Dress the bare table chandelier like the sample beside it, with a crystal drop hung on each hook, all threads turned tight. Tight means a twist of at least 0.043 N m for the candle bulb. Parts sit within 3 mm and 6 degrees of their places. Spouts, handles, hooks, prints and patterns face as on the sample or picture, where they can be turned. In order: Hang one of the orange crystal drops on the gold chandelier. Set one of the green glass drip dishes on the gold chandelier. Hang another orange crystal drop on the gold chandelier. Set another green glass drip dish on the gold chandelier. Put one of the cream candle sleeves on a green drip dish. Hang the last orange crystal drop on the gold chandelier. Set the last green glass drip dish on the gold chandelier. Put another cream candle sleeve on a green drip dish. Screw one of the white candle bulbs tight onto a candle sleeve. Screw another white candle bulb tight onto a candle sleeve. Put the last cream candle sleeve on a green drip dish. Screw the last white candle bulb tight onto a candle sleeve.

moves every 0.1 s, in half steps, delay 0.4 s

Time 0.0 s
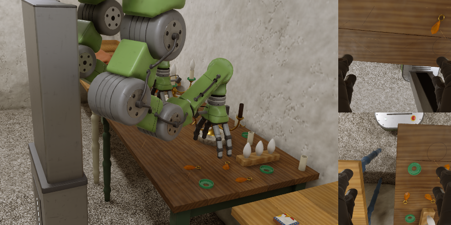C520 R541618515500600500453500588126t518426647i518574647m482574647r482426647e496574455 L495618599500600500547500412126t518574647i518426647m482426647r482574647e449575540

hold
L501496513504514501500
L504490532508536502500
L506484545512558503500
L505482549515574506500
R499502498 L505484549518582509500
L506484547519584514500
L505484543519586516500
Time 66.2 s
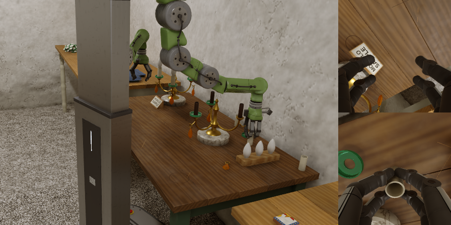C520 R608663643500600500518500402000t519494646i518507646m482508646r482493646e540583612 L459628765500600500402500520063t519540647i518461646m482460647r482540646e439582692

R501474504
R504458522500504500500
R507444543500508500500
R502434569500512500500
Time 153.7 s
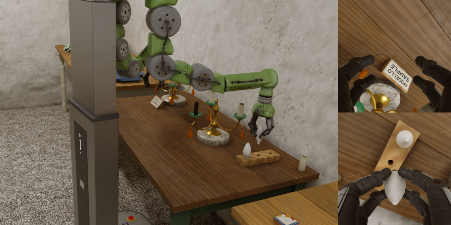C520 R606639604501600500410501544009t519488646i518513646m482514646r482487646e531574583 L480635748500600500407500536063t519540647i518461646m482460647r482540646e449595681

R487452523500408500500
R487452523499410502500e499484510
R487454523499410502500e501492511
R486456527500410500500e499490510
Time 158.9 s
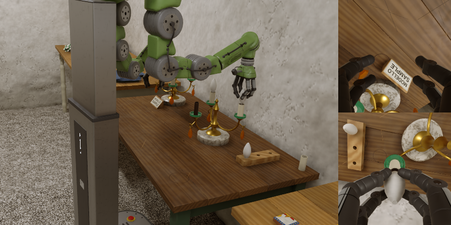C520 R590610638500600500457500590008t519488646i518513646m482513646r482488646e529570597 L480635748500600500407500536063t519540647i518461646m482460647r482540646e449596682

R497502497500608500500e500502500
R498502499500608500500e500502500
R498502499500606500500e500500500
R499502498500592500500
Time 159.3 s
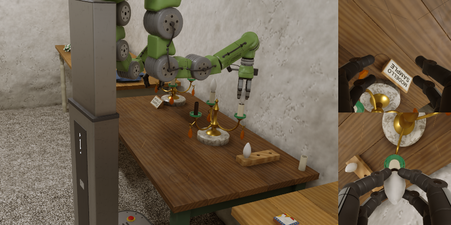C520 R590610638500600500536500593008t519489646i518513646m482513646r482488646e529570597 L480635748500600500407500536063t519540647i518461646m482460647r482540646e449596682

R499502498500572500500
R499500498502542501500
hold
R499500498500502500500t499506497i501492497m501492497r501505498
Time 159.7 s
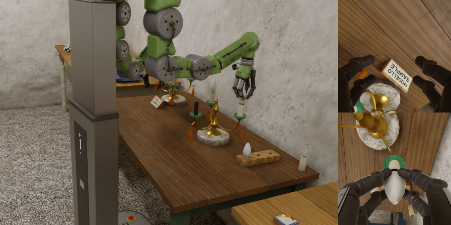C520 R590610638500600500594500533008t519489646i518513646m482513646r482488646e529570597 L480635748500600500407500537063t519540647i518461646m482460647r482540646e449596682

Ri501492497m501493497r501505498
Ri501492497m501493497r501505498
Rt499505498i501494498m501494498r501505499
R497502497500486500500t500502499i500498499m500498499r500502499
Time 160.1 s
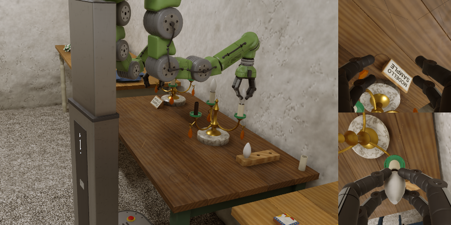C520 R590610638500600500599500515008t519489646i518513646m482513646r482488646e529572597 L480635748500600500407500536063t519540647i518461646m482460647r482540646e449596682

R497502497500466500500t500499500i500501500m500501500r500499500
R498502499502434501500i500501500m500501500
R498502499502404501500t500498500i500502500m500502500r500498500
R499502498500390500500t500497500i500502500m500503500r500497500e493476496 Le500502500
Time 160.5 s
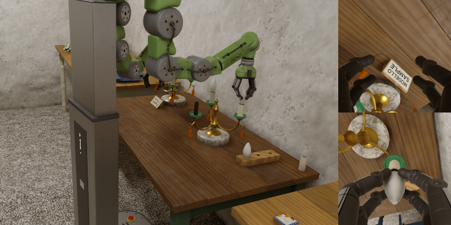C520 R590610638500600500598500519009t519488646i518513646m482513646r482487646e529571597 L480635748500600500407500536063t519540647i518461646m482460647r482540646e449596682

R498502499500388500500t499494500i500506500m500506500r500493500
R498502499500388500500t499487500i500513500m500513500r500487500
R499500498500388500500t499485500i500517500m500517500r500486500
R502498499501388498500t500490501i500510501m500511501r500490501
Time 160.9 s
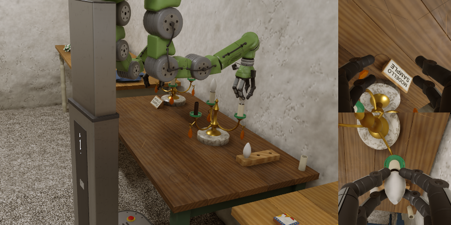C520 R590610638500600500568500574013t519486646i518515646m482515646r482486646e528568596 L480635748500600500407500536063t519540647i518461646m482460647r482540646e449596682

R504498501501388498500i500504501m500504501r500496501e500474500 Le500502500
R503500505500388500500
R502498507500388500500t500501500i500499500e505490505
R500500508500388500500
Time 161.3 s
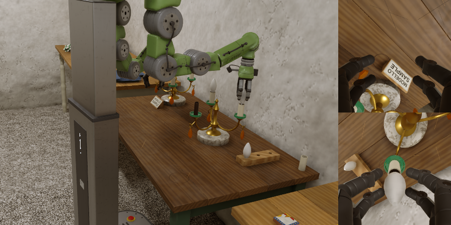C520 R590611638500600500490500600042t518471646i518530646m482530646r482472646e528564596 L480635748500600500407500536063t519540647i518461646m482460647r482540646e449597682

R497500510500386500500e501498504
R493498509501388498500e497502503
R488500507501388498500e493508502
R484500506500388500500e492506500
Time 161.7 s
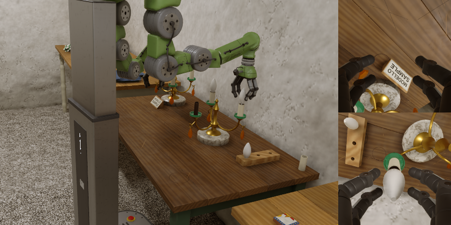C520 R591611640500600500419500559043t518471647i518530647m482529647r482471647e528560597 L480635748500600500407500537063t519540647i518461646m482460647r482540646e449597682

R481500503500388500500e490506497
R483500495500386500500e489510495
R485500487500386500500e490512491
R488500484500388500500e490512491 Le498490499
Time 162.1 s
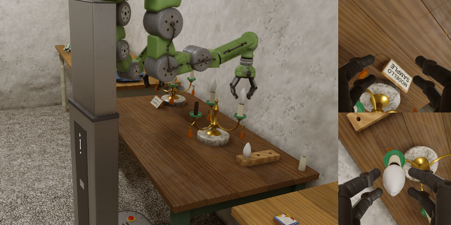C520 R589611642500600500402500478042t518471647i518529647m482529647r482471647e527561597 L480635748500600500407500536063t519540647i518461646m482460647r482540646e449597682

R492500483500388500500e492512492
R495502482500388500500e494512490
R497502481500388500500e496508491
R500498484500400500500e500504494
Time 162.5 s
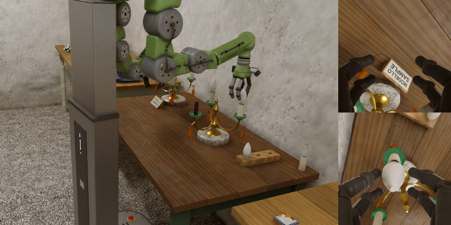C520 R586610640500600500452500412042t518471647i518529647m482529647r482471647e525564596 L480635748500600499407500537063t519540647i518461646m482460647r482540646e449597682

R502500486500418500500e501500496
R502502492500450500500e501500498
R501500496500480500500
hold
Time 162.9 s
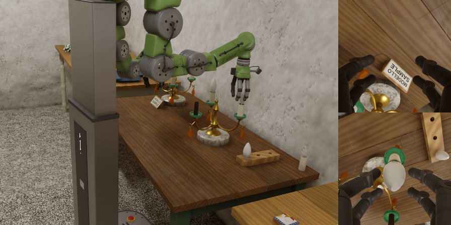C520 R586610637500600500530500405042t518471647i518529647m482529647r482471647e524565594 L480635748500600500407500536063t519540647i518461646m482460647r482540646e449596682

hold
Rt500503500i500498500m500497500r500503500
Rt500508500i500492500m500492500r500506500
Rt500506500i500489500m500489500
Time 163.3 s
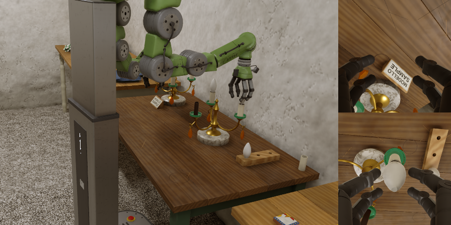C520 R586611636500600500551500414042t518471647i518529647m482529647r482471647e524565594 L480635748500600500407500536063t519540647i518461646m482460647r482540646e449596682

Rt500506500i500495500m500495500r500506500
Rt500500499i500500499m500495500r500506500
Rt500504499i500495499m500497499r500504499
Rt500508498i500489497m500492497r500508497
Rt500509497i500487496m500491496r500509496
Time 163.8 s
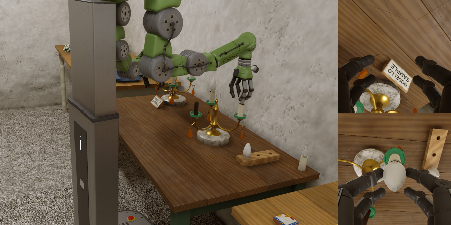C520 R586610636500600500551500414031t518477647i518524647m482521647r482478647e524565594 L480635748500600500407500536063t519540647i518461646m482460647r482540646e449596682

R499500498500504500500t500510497i500486496m500492497
R496500501500526500500
R494500507500552500500
R495500511500580500500r500501500
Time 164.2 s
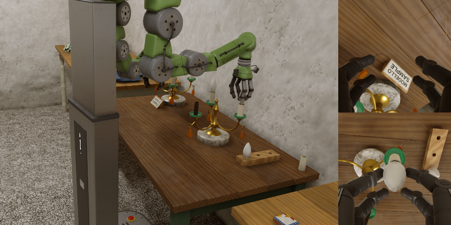C520 R586611636500600500551500414030t518478647i518523647m482514644r482485645e524565594 L480635748500600500407500536063t519540647i518461646m482460647r482540646e449596682

R496500513500600500500
R500500515500610500500
R503500513500612500500e511512511
R507500512500610500500e511504511
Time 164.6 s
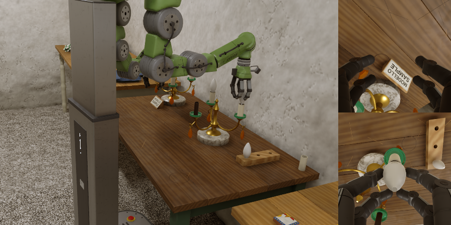C520 R586611637500600500517500401029t518478647i518523647m482510643r482489643e524567595 L480635748500600500407500536063t519540647i518461646m482460647r482540646e449596682

R509500511500610500500e511500511
R510500507500612500500e514500510
R513500506500612500500e514504508 Le499492498
R514500502500610500500e513504506
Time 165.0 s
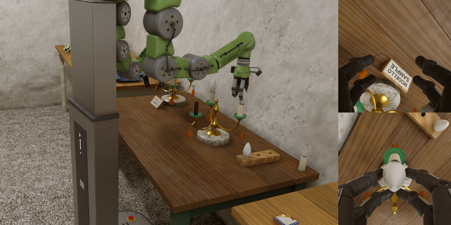C520 R587611641500600500439500421029t518478647i518523647m482510643r482489643e527570597 L480635748500600500407500536063t519540647i518461646m482460647r482540646e449597682

R515500498500612500500e512500503
R514500494500612500500e512500503
R513500491500612500500e510500501
R511500489500610500500e507500498
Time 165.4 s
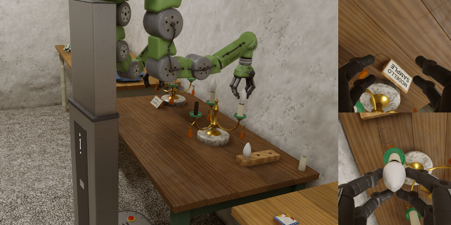C520 R590611643500600500400500503029t518477647i518522647m482510643r482489643e530570599 L480635748500600500407500537063t519540647i518461646m482460647r482540646e449596682

R509500484500612500500e504500495
R505500483500612500500e502500494
R503502482500612500500e500500492
R499500481500612500500e496502491
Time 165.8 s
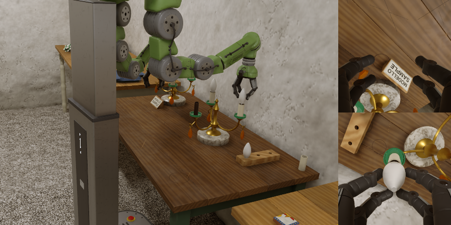C520 R593611641500600500428500569029t518477647i518522647m482510643r482489643e532570600 L480635748500600500407500537063t519540647i518461646m482460647r482540646e449596682

R495500480500610500500e493502490
R493502481500610500500e493504490
R488502482500610500500e491504489
R485500486500612500500e486502490
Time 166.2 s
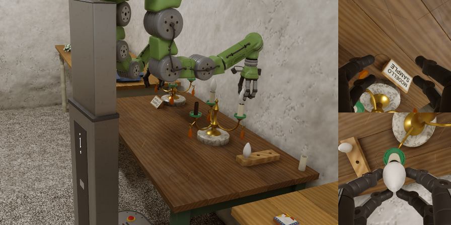C520 R595611638500600500503500600029t518478647i518523647m482510643r482489643e532570598 L480635748500600500407500536063t519540647i518461646m482460647r482540646e449596682

R484500489500610500500e486502490
R484502491500594500500e490506493
R487500494500572500500e493510496
R492500498500542500500e498506499
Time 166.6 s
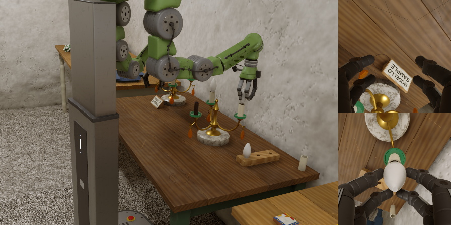C520 R593611635500600500576500565029t518478647i518523647m482510643r482489643e530571596 L480635748500600500407500536063t519540647i518461646m482460647r482540646e449596682

R496500499500516500500
hold
hold
R501500498500482500500t500505499i500492498
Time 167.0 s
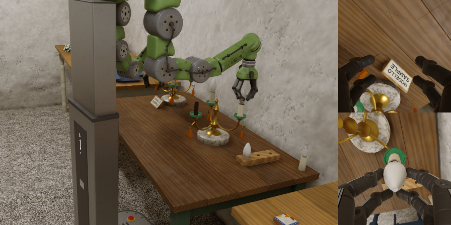C520 R591611634500600500599500515029t518478647i518523647m482510643r482489643e528572595 L480635748500600500407500537063t519540647i518461646m482460647r482540646e449596682

R504500499500462500500t500501500i500499500
R508500502500430500500t500499500i500501500m500501500r500499500
R511500505500402500500t500499500i500502500m500502500r500498500
R512502510500390500500t500498499m500503500r500497500
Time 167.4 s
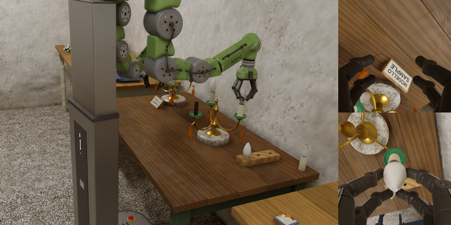C520 R591611634500600500598500519029t518478647i518524647m482510643r482489643e528572595 L480635748500600500407500537063t519540647i518461646m482460647r482540646e449596682

R509502513500388500500t500497499i500502499m500504500r500496500
R506498514500388500500t500493500i500506500m500513502r500488502e504472507
R504498516502388501500t500495500i500504500m500514503r500487503e504470507 Le501498498
R500500516502388501500t500497500i500502500m500513503r500488503e500474506 Le500502500
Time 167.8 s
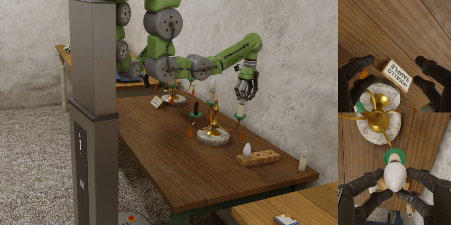C520 R593611635500600500566500575034t518476647i518526647m482511643r482488643e530569596 L480635748500600500407500536063t519540647i518461646m482460647r482540646e449596682

R494502515500388500500r500493502
R492498514501388498500i500499500m500504501r500496501
R490498512501388498500
R487500511500388500500
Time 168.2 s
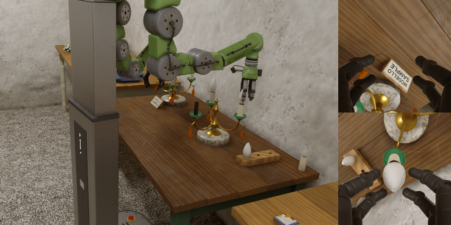C520 R594611639499600500488500599043t518471646i518530647m482524646r482476646e531563597 L480635748500600500407500536063t519540647i518461646m482460647r482540646e449596682

R483500508500386500500m500501500r500499500e491504502
R481500503502388501500e488514499
R482500499500388500500e487510496
R482498497500388500500e487504494
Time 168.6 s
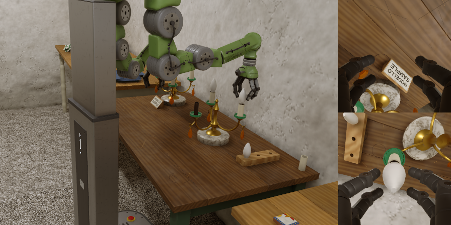C520 R593611642500600500418500557042t518471646i518529647m482528646r482472647e530559598 L480635748500600500407500536063t519540647i518461646m482460647r482540646e449596682

R481500495500388500500e488508492
R484500491500388500500e488510492
R487500486500388500500e490512491
R488500484500388500500e491510489
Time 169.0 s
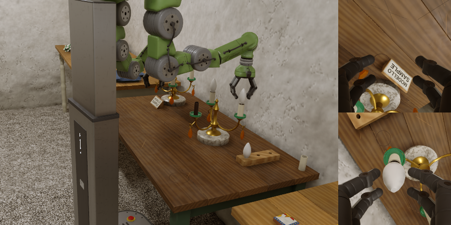C520 R589611642500600500403500476042t518471646i518529647m482529646r482471647e527561598 L480635748500600500407500536063t519540647i518461646m482460647r482540646e449596682

R492500483500388500500e493508490
R495500482500388500500e494512490 Le500498500
R497500481500390500500e496510491
R500502484500400500500e498502493
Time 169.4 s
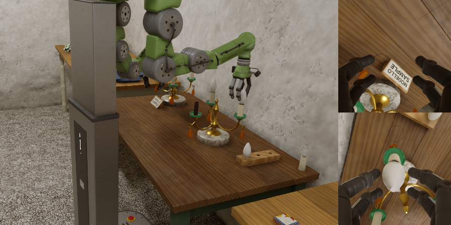C520 R586611640500600500463500407042t518471646i518529647m482529646r482471647e525563596 L480635748500600500407500536063t519540647i518461646m482460647r482540646e449597682

R504500487500418500500e499494496
R500500492500452500500e501494498
hold
hold
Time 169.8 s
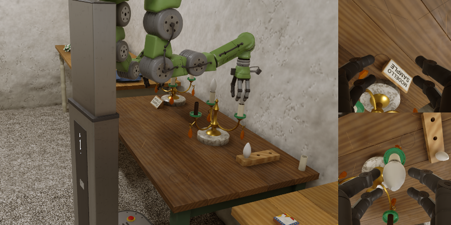C520 R586611637500600500532500405042t518471646i518529647m482529646r482471647e524565594 L480635748500600500407500536063t519540647i518461646m482460647r482540646e449596682

hold
R501500498t500505500i500494500m500495500r500506500
Rt500511500i500489500m500489500r500511500
Rt500502500i500495499m500496499r500505499
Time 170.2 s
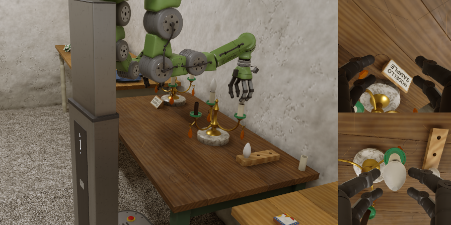C520 R586611636500600500551500414042t518471646i518529647m482529646r482471647e524564593 L480635748500600500407500537063t519540647i518461646m482460647r482540646e449596682

Rt500505498i500491497m500491497r500509497
Rt500506498i500489496m500492497r500508497
Rt500508498i500488497m500491498r500509498
R496500501500514500500
R495500505500542500500i500488497
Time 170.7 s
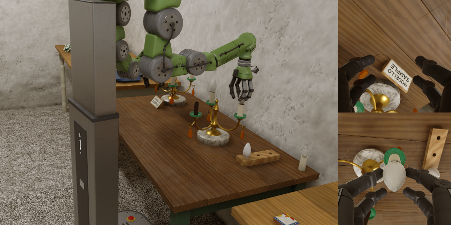C520 R586611636500600500551500414032t518476646i518523647m482521645r482480646e524564593 L480635748500600500407500536063t519540647i518461646m482460647r482540646e449596682

R495500509500570500500
R496500513500594500500
R498500516500606500500
R502500515500610500500
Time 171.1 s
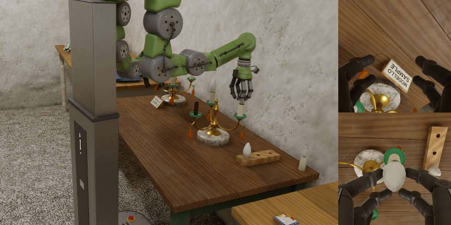C520 R586611637500600500531500405029t518477646i518522647m482513643r482488644e524565594 L480635748500600500407500536063t519540647i518461646m482460647r482540646e449596682

R506500514500610500500
R509502513500610500500e515508513
R512502510500610500500e514502510
R513500506500612500500e514504508 Le500500500
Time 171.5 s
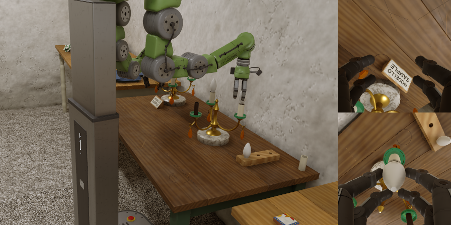C520 R586611640500600500464500407029t518477646i518522647m482512643r482489644e526569596 L480635748500600500407500536063t519540647i518461646m482460647r482540646e449596682

R515500504500612500500e514502508
R516502500501612498500e513504506 Le500498500
R516502496501610498500e512502503
R515500492500612500500e512502501 Le500498500
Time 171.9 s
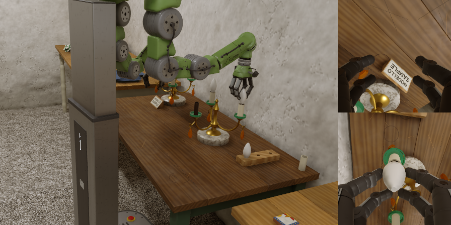C520 R588611642500600500407499464029t518477646i518522647m482512643r482489644e529571599 L480635748500600500407500536063t519540647i518461646m482460647r482540646e449596682

R513502489500612500500e509502498
R512502487500612500500e505500495
R507500483500610500500e502500492
R505500481500610500500e500502492
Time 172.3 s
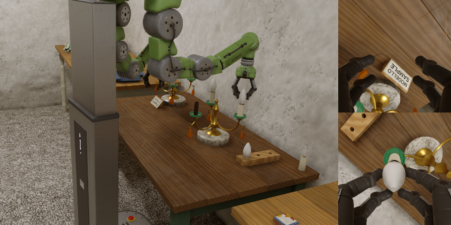C520 R593611642500600500416500554029t518477646i518522647m482512643r482489644e532571600 L480635748500600500407500536063t519540647i518461646m482460647r482540646e449596682

R501502480500612500500e496504491
R497502481500612500500e493502490
R495502482500612500500e491500489
R490502483500610500500e491502489
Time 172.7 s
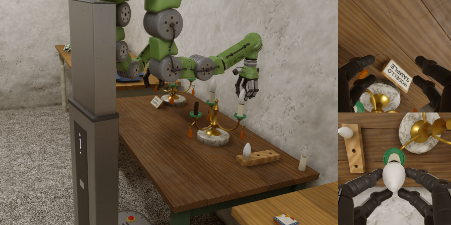C520 R595611639500600500474500596029t518477646i518522647m482512643r482489644e533571599 L480635748500600500407500536063t519540647i518461646m482460647r482540646e449596682

R488502484500610500500e488504490
R485502487500610500500e488504490
R484500489500602500500e488502492
R485502494500584500500e491502495
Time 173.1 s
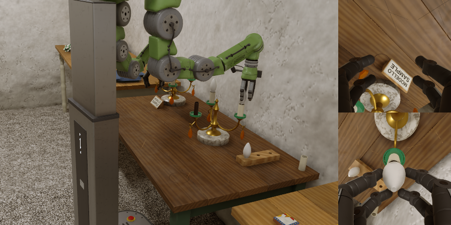C520 R594612635500600500562500578029t518477646i518522647m482512643r482489644e531571597 L480635748500600500407500536063t519540647i518461646m482460647r482540646e449596682

R488502497500556500500e495504496
R492500498500524500500e498502499
Re502500501
hold
